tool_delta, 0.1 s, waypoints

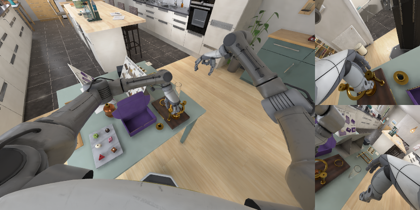R 301 400 613, 0 100 0, -75 0 66, 74, tips 11 6 134, 25 96 136, 7 96 135, -11 43 72. L 89 578 427, -2 100 0, -69 -1 73, 36, tips 14 -24 134, 25 -77 135, 6 -76 135, -11 -44 66. Base. Camera 735, 0 78 63, 100 0 0

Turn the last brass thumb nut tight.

R500499500501500499500t500499499i500500500m500500500r500500500 L501501500501500423501t500500500i501500500m501499500r500500505 B500500500
